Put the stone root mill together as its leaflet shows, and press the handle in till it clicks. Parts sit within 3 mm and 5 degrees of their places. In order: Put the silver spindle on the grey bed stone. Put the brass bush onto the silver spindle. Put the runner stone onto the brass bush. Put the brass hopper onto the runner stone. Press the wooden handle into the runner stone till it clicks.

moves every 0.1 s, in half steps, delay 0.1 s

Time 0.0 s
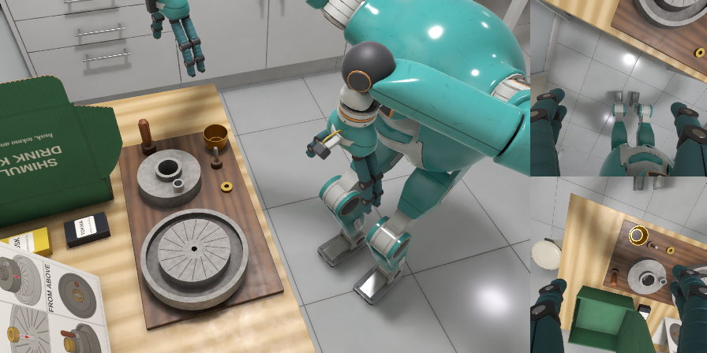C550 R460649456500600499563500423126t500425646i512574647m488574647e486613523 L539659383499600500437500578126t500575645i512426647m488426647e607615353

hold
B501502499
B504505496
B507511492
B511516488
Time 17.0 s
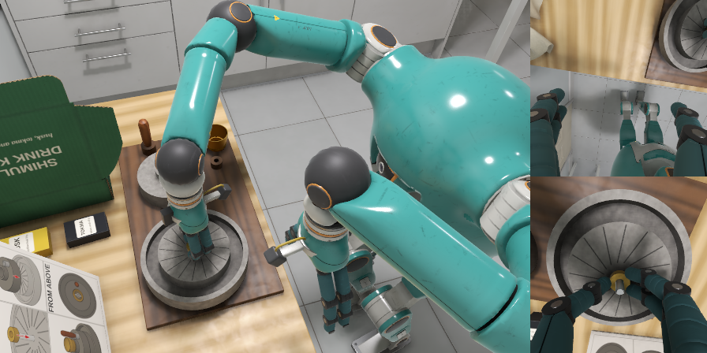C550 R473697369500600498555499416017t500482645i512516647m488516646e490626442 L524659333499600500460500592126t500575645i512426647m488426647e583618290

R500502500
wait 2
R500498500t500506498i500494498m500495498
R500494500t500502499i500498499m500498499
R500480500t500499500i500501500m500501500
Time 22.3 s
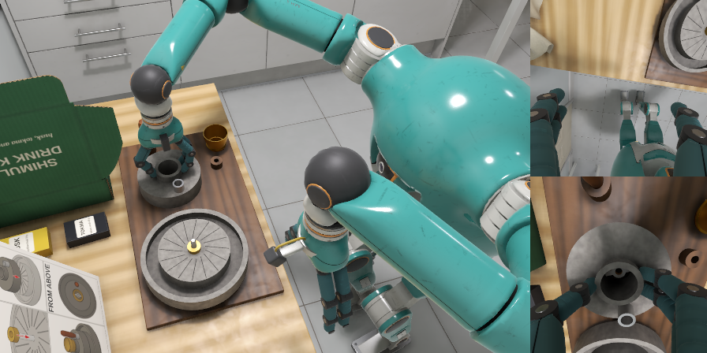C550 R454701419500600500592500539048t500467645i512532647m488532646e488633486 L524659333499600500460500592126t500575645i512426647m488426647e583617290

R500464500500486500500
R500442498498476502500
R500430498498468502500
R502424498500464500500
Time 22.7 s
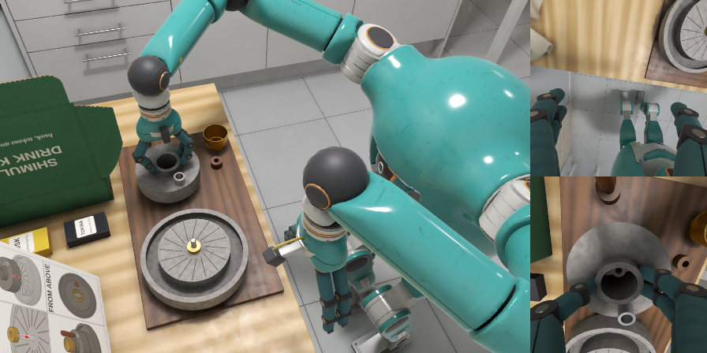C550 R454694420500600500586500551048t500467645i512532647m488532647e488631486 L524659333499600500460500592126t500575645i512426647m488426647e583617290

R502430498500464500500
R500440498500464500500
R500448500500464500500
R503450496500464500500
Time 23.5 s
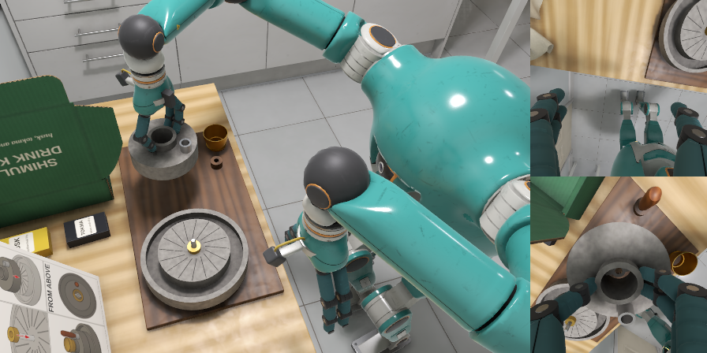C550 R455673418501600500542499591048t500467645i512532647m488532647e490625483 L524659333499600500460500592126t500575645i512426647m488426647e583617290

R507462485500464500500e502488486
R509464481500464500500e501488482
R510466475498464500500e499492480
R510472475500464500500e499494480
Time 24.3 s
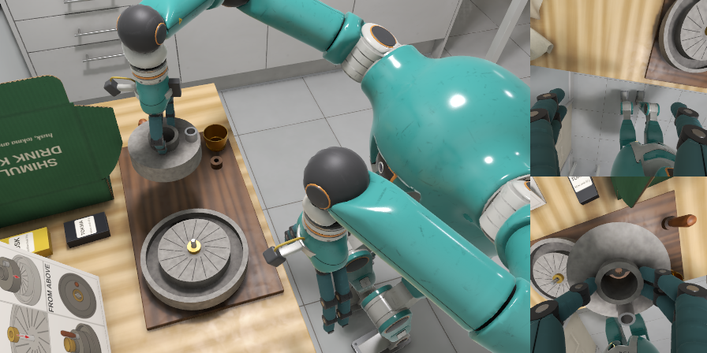C550 R458665409500600500492500600048t500467645i512532647m488532647e489623476 L524659333499600500460500592126t500575645i512426647m488426647e583617290

R513486470500464500500e502494478
R513488470500466500500e500498478
R513490470498464500500e500496478
R513490472500464500500
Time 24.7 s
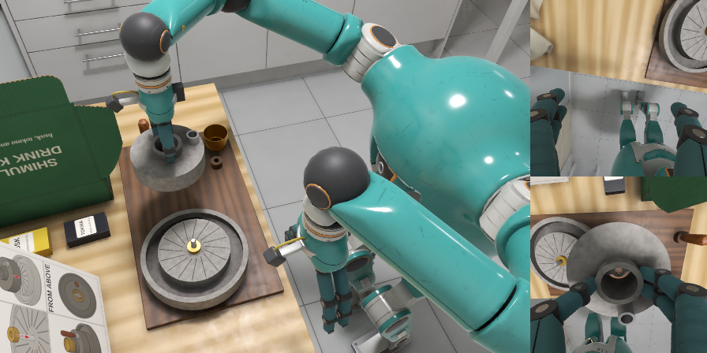C550 R461664402500600500465500594048t500467645i512532647m488532647e489622470 L524659333499600500460500592126t500575645i512426647m488426647e583617290

R513490472500464500500
R513490472500464500500
R513490470498464500500
R513488470498464502500
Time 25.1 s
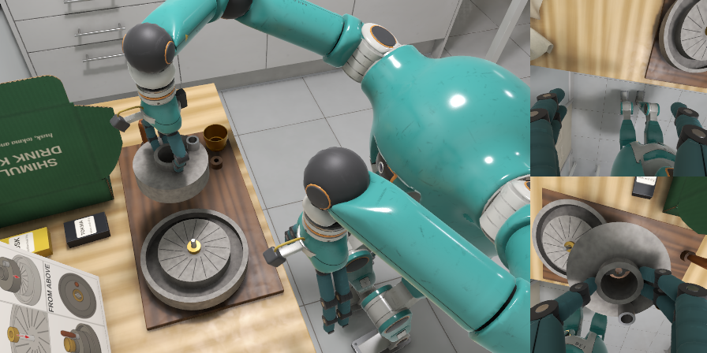C550 R463664396501600501440500580048t500467645i512532647m488532647e488623465 L524659333499600500460500592126t500575645i512426647m488426647e583617290

R513490470500464502500
R515490470500464500500
R515490470500466500500
R513490470500466500500
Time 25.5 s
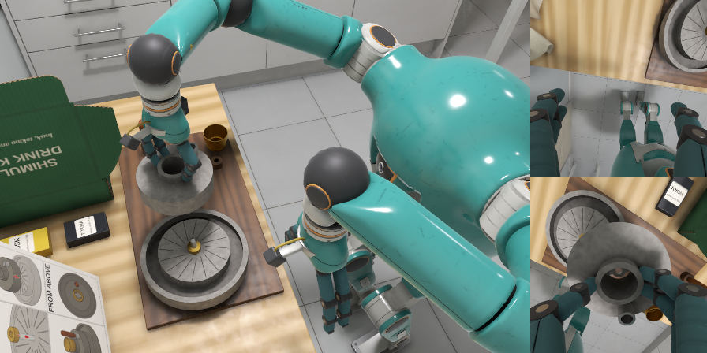C550 R466664388500600500419500558048t500467645i512532647m488532647e488624458 L524659333499600500460500592126t500575645i512426647m488426647e583617290

R513490468500464500500
R516490466500464500500
R516490466500464500500
R516492464498464500500
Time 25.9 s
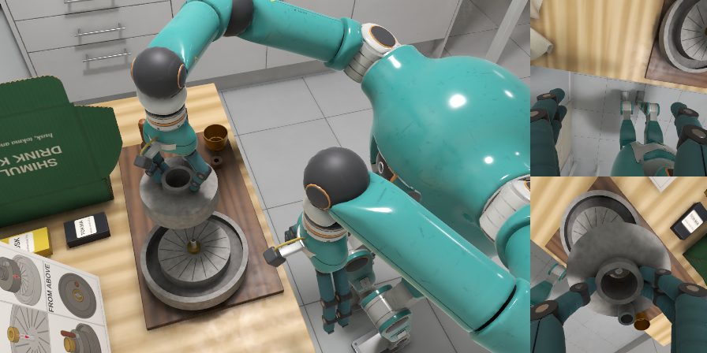C550 R469664382500600501407500537048t500467645i512532647m488532647e488624452 L524659333499600500460500592126t500575645i512426647m488426647e583617290

R516494464498464500500
R516502464500464500500e509500471
R516510464500464502500e505506468
R513522468500464502500e502514476
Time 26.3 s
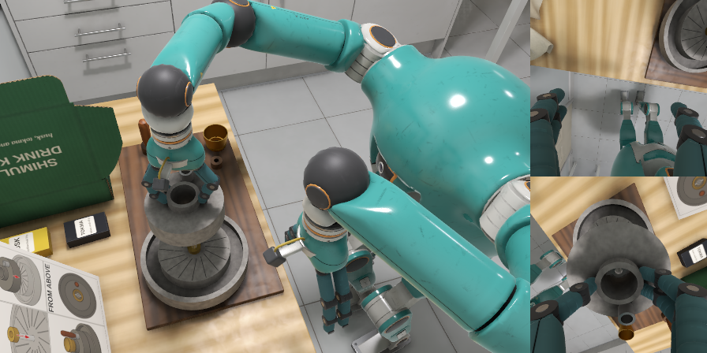C550 R472667373500600500400500506048t500467645i512532647m488532647e489626444 L524659333499600500460500592126t500575645i512426647m488426647e583617290

R512530476500466500500e499520484
R506532487500472500500e497516493
R505526495498480500500e496510501
R502510500498488500500e497506506
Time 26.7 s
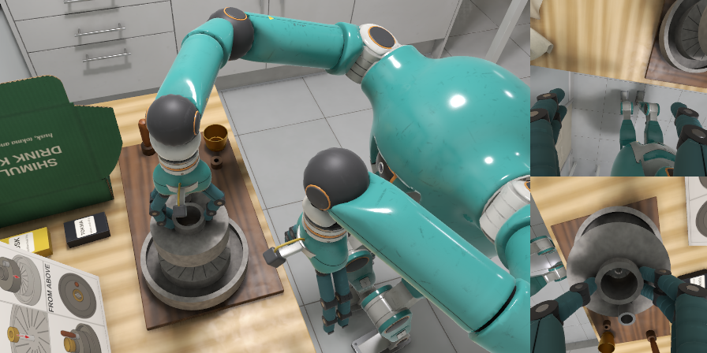C550 R473675369500600500401500485048t500467645i512532647m488532647e488630441 L524659333499600500460500592126t500575645i512426647m488426647e583617290

R502496502500496500500e500502502
Re502496500
hold
hold
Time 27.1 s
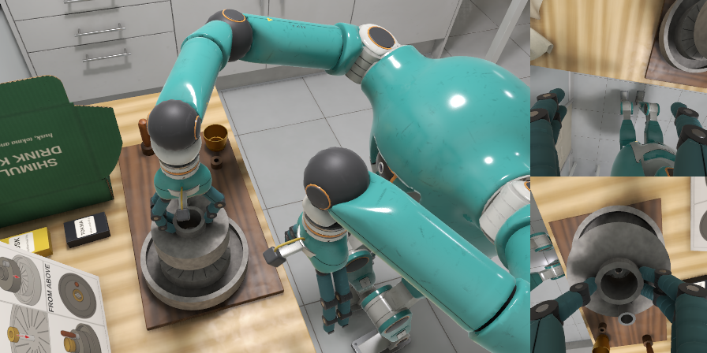C550 R473676369500600500401500483048t500467645i512532647m488532647e488631442 L524659333499600500460500592126t500575645i512426647m488426647e583618290

hold
hold
R504488501
hold
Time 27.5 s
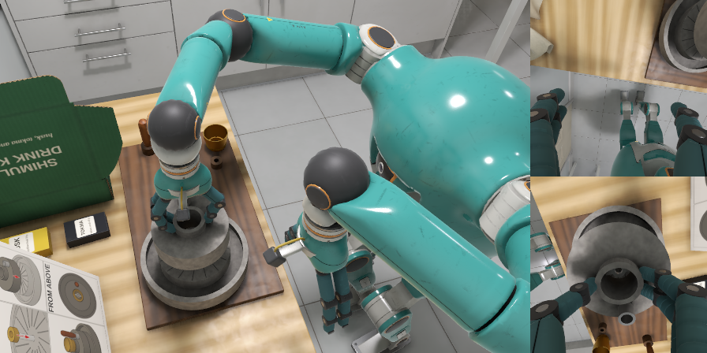C550 R473676369500600500401500483048t500467645i512532647m488532647e488631442 L524659333499600500460500592126t500575645i512426647m488426647e583618290

hold
hold
R502494500
R502498500502502502500
R502508498
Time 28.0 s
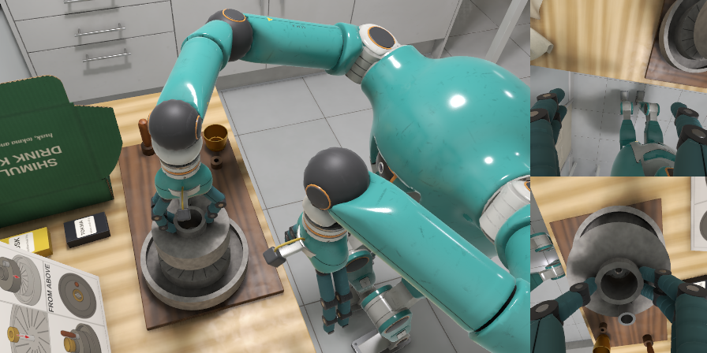C550 R474676369500600500401500483048t500467645i512532647m488532647e488631442 L524659333499600500460500592126t500575645i512426647m488426647e583618290

R502514498502502502500
R502510498
R502504500500500502500
R502502500
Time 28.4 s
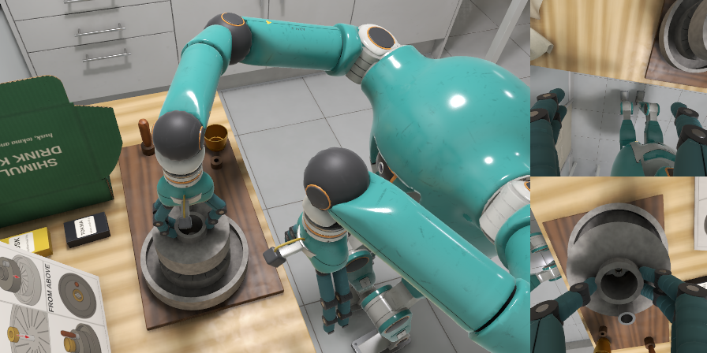C550 R474681369498600501401498485048t500467645i512532647m488532647e488633441 L524659333499600500460500592126t500575645i512426647m488426647e583618290

R502504500
R502506500
R502508500
R502506502
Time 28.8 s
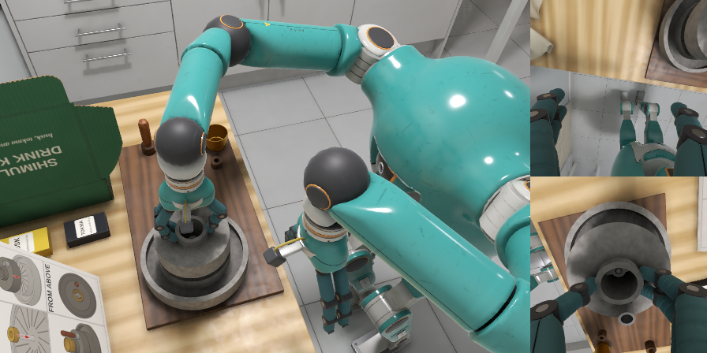C550 R474684369498600501401498484048t500467645i512532647m488532647e487635442 L524659333499600500460500592126t500575645i512426647m488426647e583618290

R502502502
R502498500
R502496500
hold
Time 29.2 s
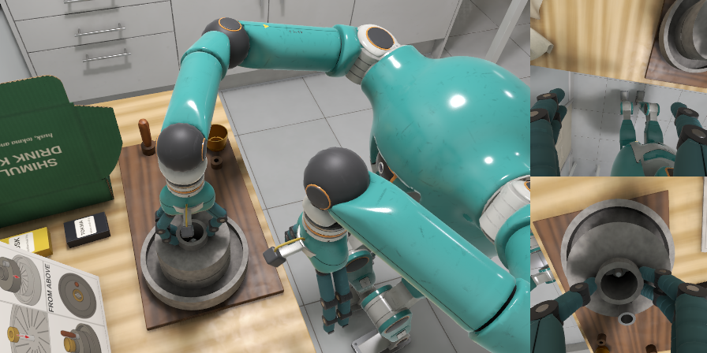C550 R474687369498600501401498485048t500467645i512532647m488532647e487635442 L524659333499600500460500592126t500575645i512426647m488426647e583618290

hold
R502500500t500519495i500485496m500484496
R502496500t500499500i500499500m500499500
R502482500t500499500i500501500m500501500
R501464504t500497500i500502500m500502500
R502454523500498500500t500497500i500503500m500503500e503470519
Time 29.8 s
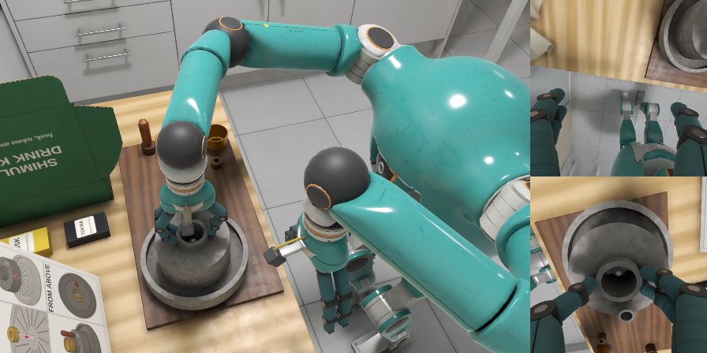C550 R474683369498600501401498484052t500465645i512534647m488534647e487634442 L524659333499600500460500592126t500575645i512426647m488426647e583618290

R503458545t500493500i500508500m500508500
R503482571500496498500t500485500i500516500m500516500
R503510592500494498500
R506522602500494498500
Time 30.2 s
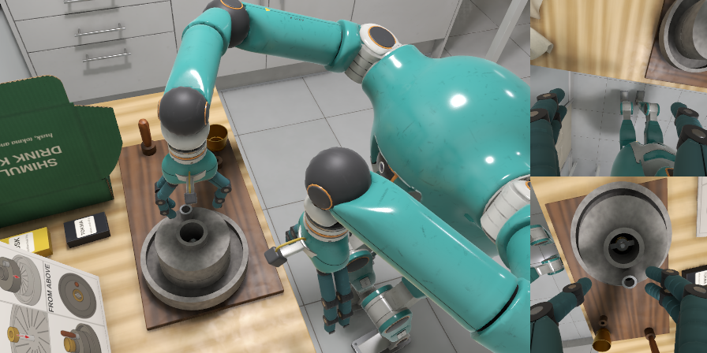C550 R475678384498600500402498481078t500452645i512547647m488547647e485631457 L524659333499600500460500592126t500575645i512426647m488426647e583617290

R506520600500494498500t500497500
R506520598500494498500
R506522598500492498500e514502598
R506522600500492498500e521504597
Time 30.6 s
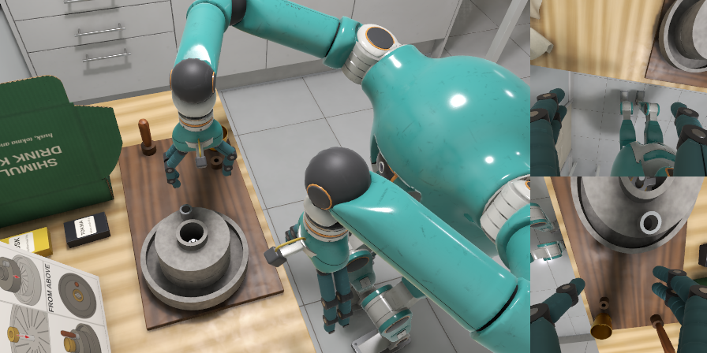C550 R476683406498600500403498476084t500449645i512550647m488550647e486633480 L524659333499600500460500592126t500575645i512426647m488426647e583617290

R506520600500492498500e527508596
R506522600502492498500
R506520600502494498500
R506520598500494498500
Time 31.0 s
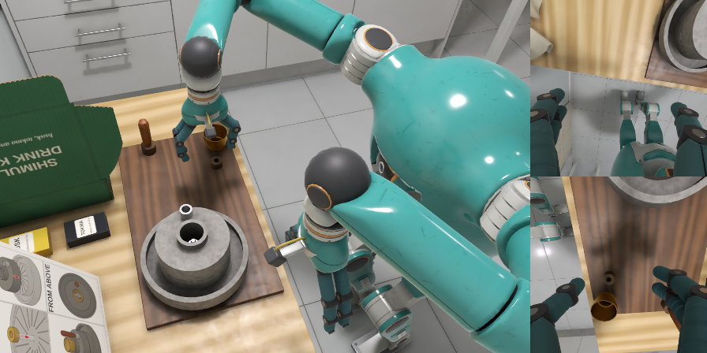C550 R477688425499600500404499471084t500449645i512550647m488550647e491634496 L524659333499600500460500592126t500575645i512426647m488426647e583618290

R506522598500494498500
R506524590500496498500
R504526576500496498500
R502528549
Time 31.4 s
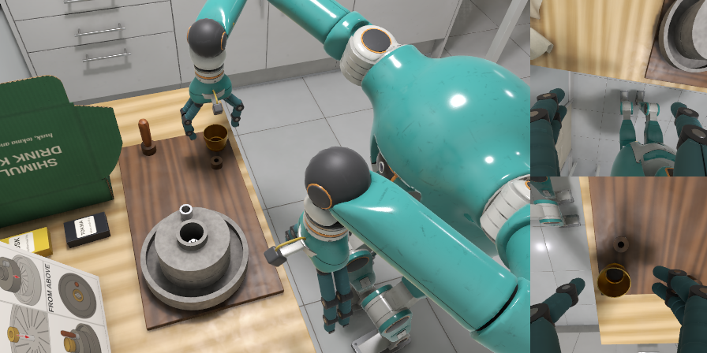C550 R478693447500600500406500467085t500449645i512550647m488550647e505636517 L524659333499600500460500592126t500575645i512426647m488426647e583617290

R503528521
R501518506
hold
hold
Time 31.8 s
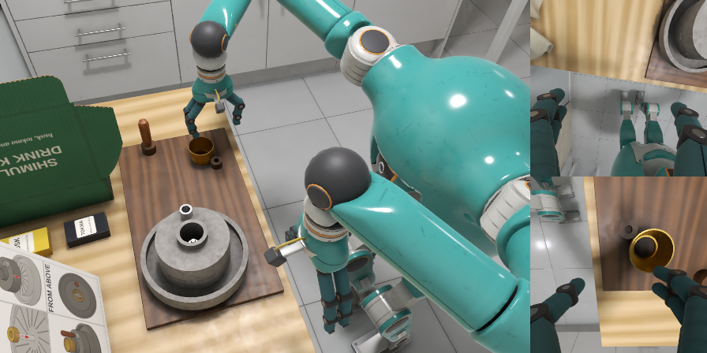C550 R478697450500600500406500467085t500449645i512550647m488550647e507636519 L524659333499600500460500592126t500575645i512426647m488426647e583617290

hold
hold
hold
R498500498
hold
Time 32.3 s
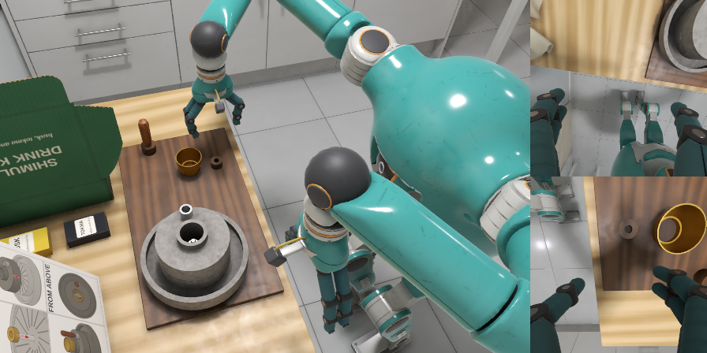C550 R478697450500600500406500467085t500449645i512550647m488550647e507636519 L524659333499600500460500592126t500575645i512426647m488426647e583617290

hold
hold
R492500487
R480498472
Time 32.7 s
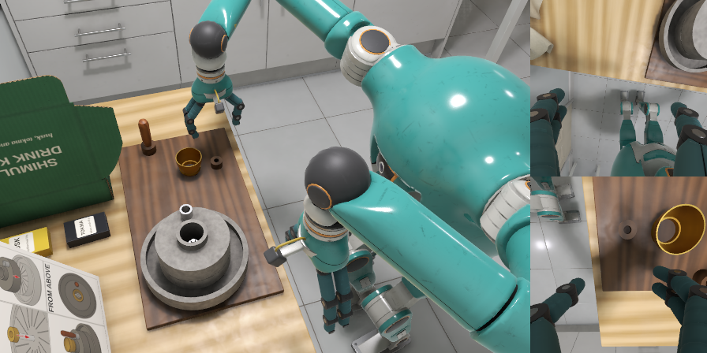C550 R478697449500600500406500467085t500449645i512550647m488550647e507637519 L524659333499600500460500592126t500575645i512426647m488426647e583617290

R467494454e462500457
R459492439
R458494434500498502500
R459500439
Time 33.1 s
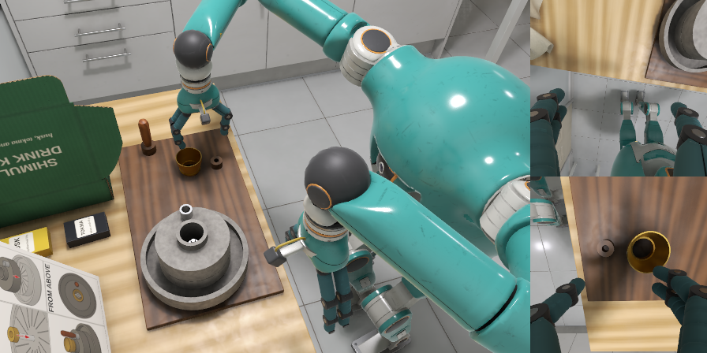C550 R471696438501600500406501467085t500449645i512550647m488550647e499637510 L524659333499600500460500592126t500575645i512426647m488426647e583618290

R469504454
R481508470
R490506486
hold
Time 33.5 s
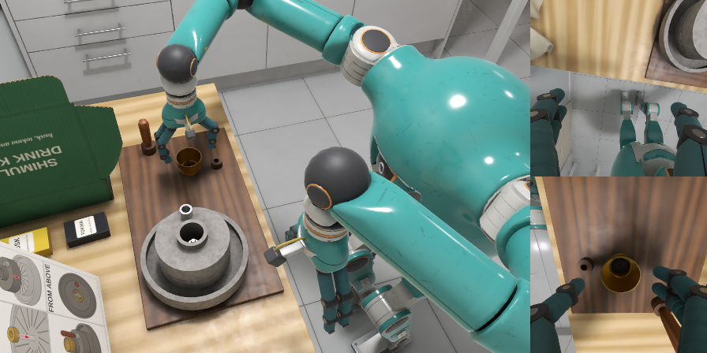C550 R465697429500600500406500466085t500449645i512550647m488550647e492639499 L524659333499600500460500592126t500575645i512426647m488426647e583618290

hold
hold
hold
R500508502t500506500i500497500m500497500
R500518502t500507500i500496500m500496500
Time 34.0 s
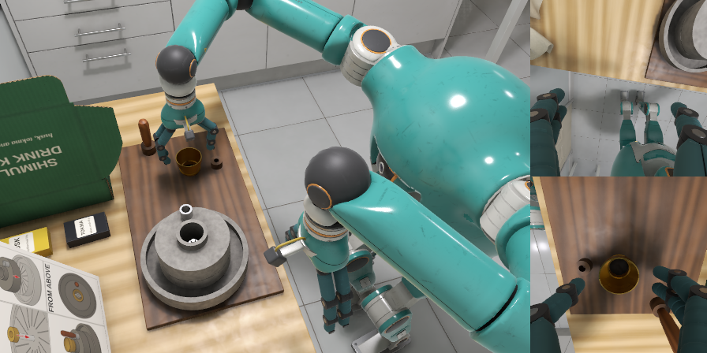C550 R465697429500600500406500466084t500449645i512550647m488550647e492639499 L524659333499600500460500592126t500575645i512426647m488426647e583618290

R500524502i500496500m500496500
R500524500t500502500i500496500m500496500
R500522500i500495500m500495500
R502516500
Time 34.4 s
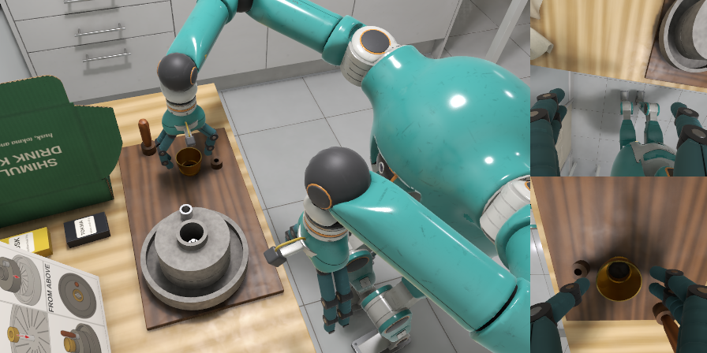C550 R465703430500600500406500466073t500455645i512545647m488545647e491641500 L524659333499600500460500592126t500575645i512426647m488426647e583618290

R502508500t500502500i500495500m500495500
Rt500505500i500495500m500495500
Ri500495500m500495500
Rt500505500i500495500m500495500
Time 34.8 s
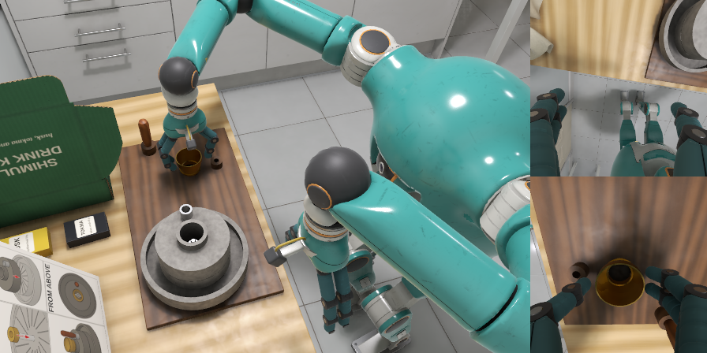C550 R465704430500600500406500466064t500459645i512539647m488539647e491641500 L524659333499600500460500592126t500575645i512426647m488426647e583618290

Rt500505500i500495500m500495500
Rt500505500i500495500m500495500
Rt500505500i500495500m500495500
Rt500505500i500495500m500495500
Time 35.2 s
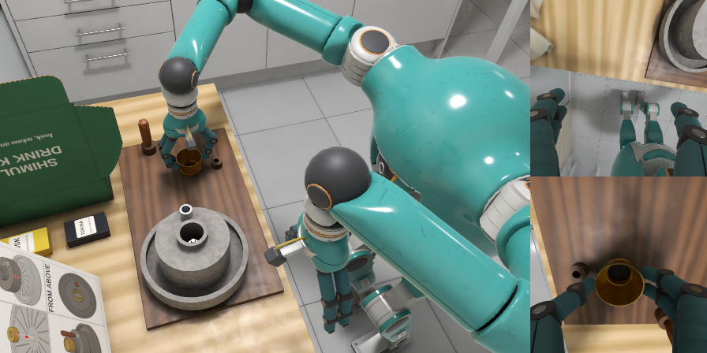C550 R465704430500600500406500466054t500463645i512534647m488535647e491641500 L524659333499600500460500592126t500575645i512426647m488426647e583618290

Rt500502500i500499500m500498500
Rt500506499i500496499m500496499
R500498500t500510498i500493498m500492498
R498484500t500512498i500491498m500491498
R498464498500498500500i500491498m500491498
R502440486500492500500t500512498e498476486
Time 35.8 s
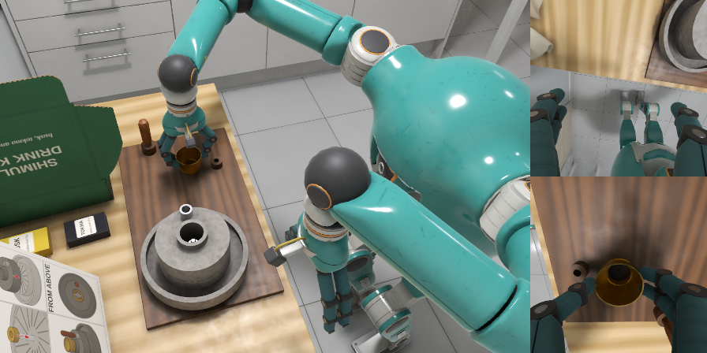C550 R465701430500600500406500466052t500464645i512533646m488533647e492641500 L524659333499600500460500592126t500575645i512426647m488426647e583618290

R505424472500486500500e494468473
R506422448500482500500
R510432429500480500500
R512446415500478500500
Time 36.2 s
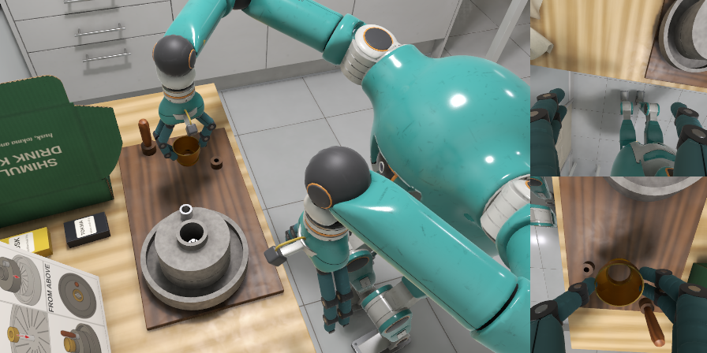C550 R466684419500600500411500454052t500465645i512533646m488533646e489635490 L524659333499600500460500592126t500575645i512426647m488426647e583617290

R511454409500476500500
R514458405500474500500
R514458403500474500500
R514458405500474500500e499476405
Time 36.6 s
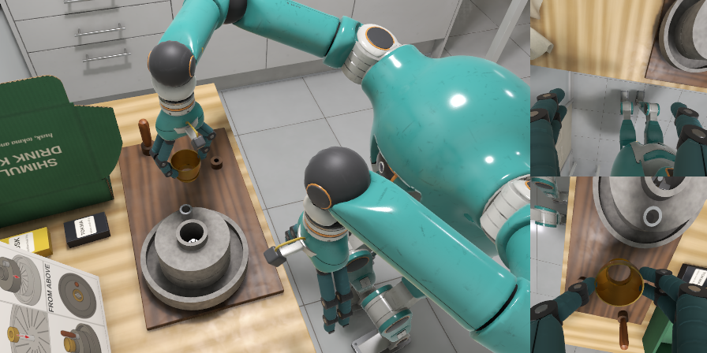C550 R469674398500600500422500438052t500465645i512533646m488533646e485632470 L524659333499600500460500592126t500575645i512426647m488426647e583617290

R514458405500474500500
R514458405500476500500
R513466407500478500500
R511496419498482502500
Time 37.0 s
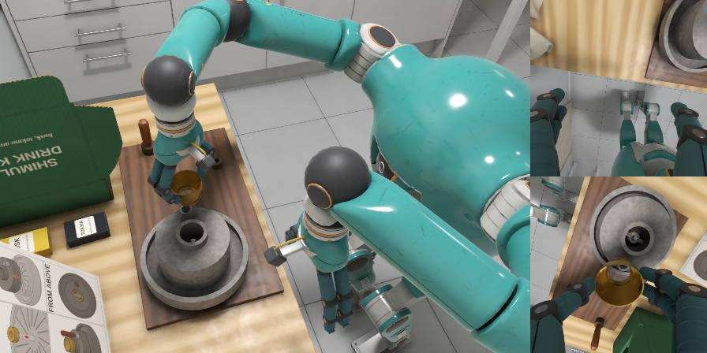C550 R472666380501600501433501426052t500465645i512533646m488533646e487628453 L524659333499600500460500592126t500575645i512426647m488426647e583617290

R508526437498486502500
R504538464500490500500
R500534486500494500500
R500520498
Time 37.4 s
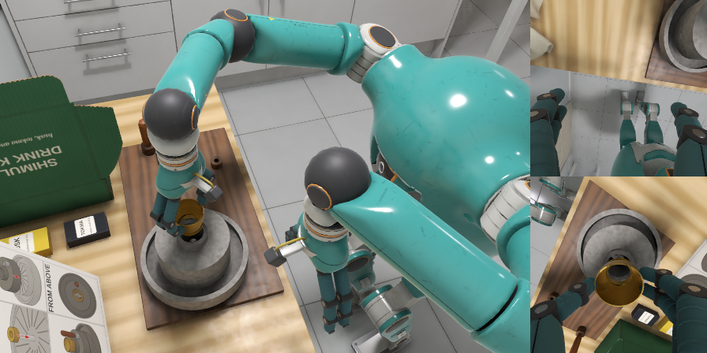C550 R473671368500600501441501420052t500465645i512533646m488533646e489630440 L524659333499600500460500592126t500575645i512426647m488426647e583617290

hold
hold
R500500500
hold
R502506500500500502500
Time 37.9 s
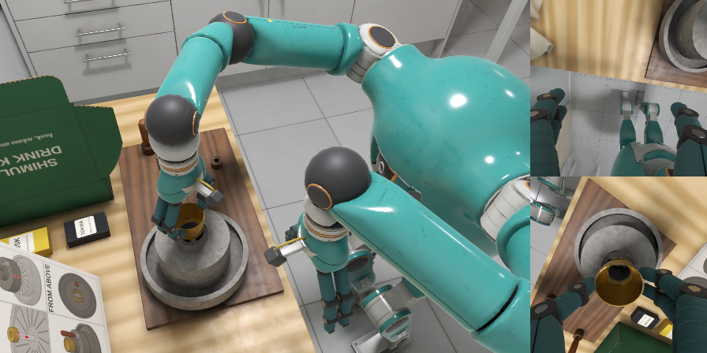C550 R473673368500600500441500419052t500465645i512533646m488533646e489631440 L524659333499600500460500592126t500575645i512426647m488426647e583617290

R504510501
R504510501500500502500
R502510500
R500510500
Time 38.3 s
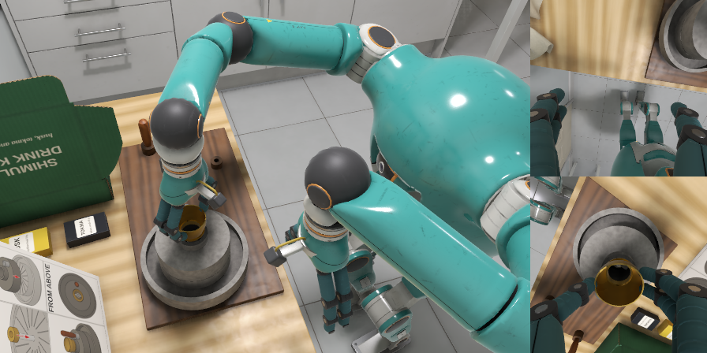C550 R474675368499600500441499419052t500465645i512533646m488533646e488632441 L524659333499600500460500592126t500575645i512426647m488426647e583617290

R500510500
R500510500
R500508500
hold
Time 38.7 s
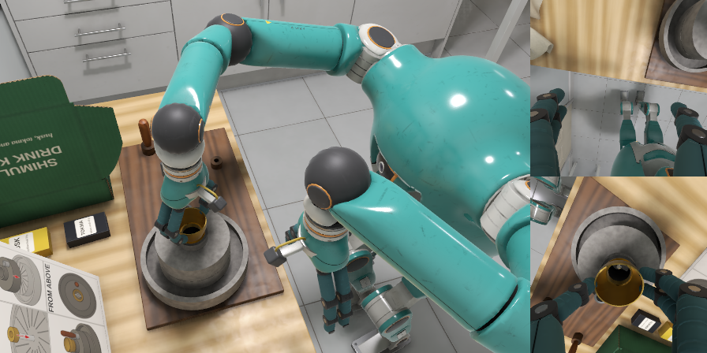C550 R474677369499600500441499419052t500465645i512533646m488533646e488633441 L524659333499600500460500592126t500575645i512426647m488426647e583617290

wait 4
R500502500
hold
hold
R502500500t500509498i500494499m500493499
R502496500t500503500i500498500m500498500
R500482500t500499500i500501500m500501500
R498462500t500498500i500502500m500502500
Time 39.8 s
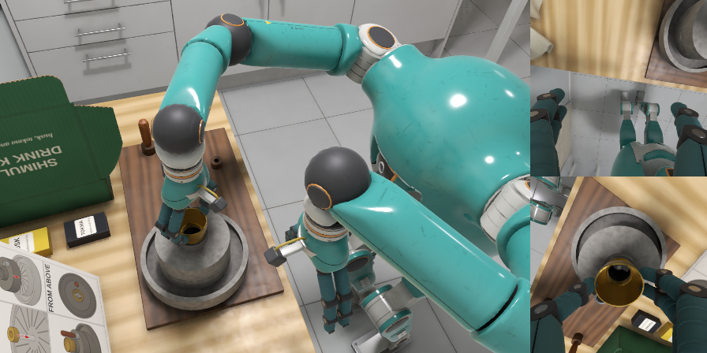C550 R474677369499600500441500419052t500464645i512533646m488534647e488633441 L524659333499600500460500592126t500575645i512426647m488426647e583617290

R500438500500504500500t500497500i500503500m500503500
R500420502500506500500t500496500i500504500m500504500
R497410508500508500500t500493500i500508500m500507500
R491406521502510500500t500495500e525446494
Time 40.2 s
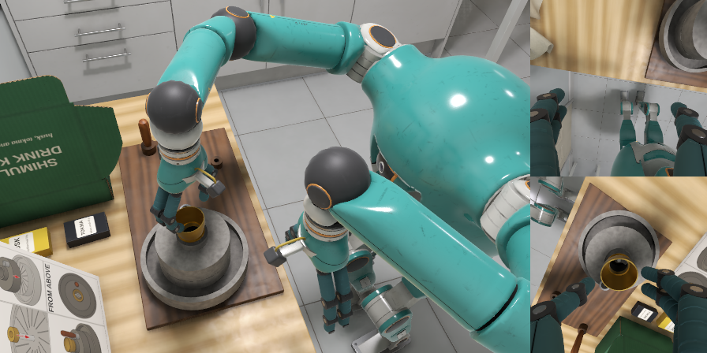C550 R474662369499600500439499421060t500460646i512537647m488537647e491625439 L524659333499600500460500592126t500575645i512426647m488426647e583617290

R479420543502512500500e521444520
R469438566500512500500m500502500e507458544
R462466583500514500500e493482566
R459486591500514500500
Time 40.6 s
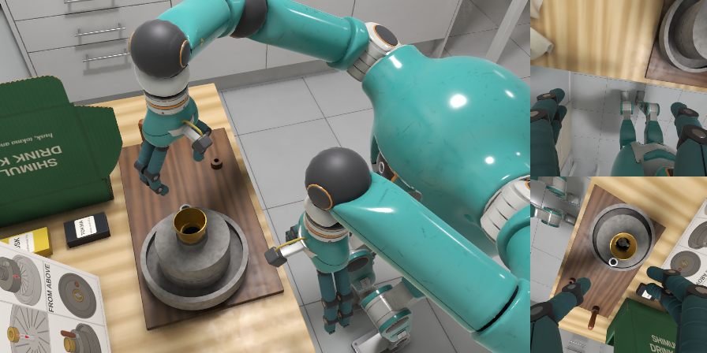C550 R470647378499600500433499426069t500456646i512542647m488542647e494617443 L524659333499600500460500592126t500575645i512426647m488426647e583617290

R457496592500516500500
R457500592500516500500
R457500592500516500500
R457500592502516498500
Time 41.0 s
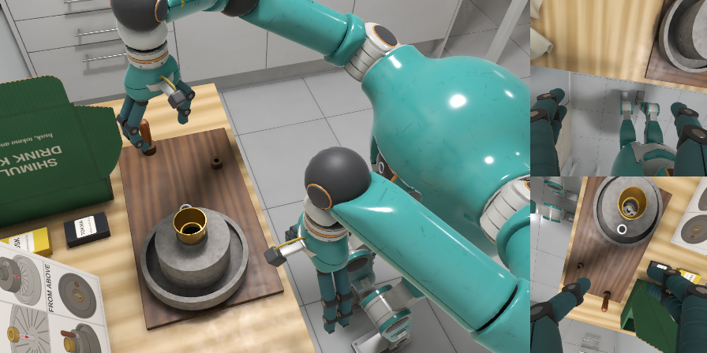C550 R459646400499600500424499436069t500456646i512543647m488542647e490618464 L524659333499600500460500592126t500575645i512426647m488426647e583618290

R459500593502516498500
R456500594500516500500e504502559
R457500592500514500500
R459502591500516500500
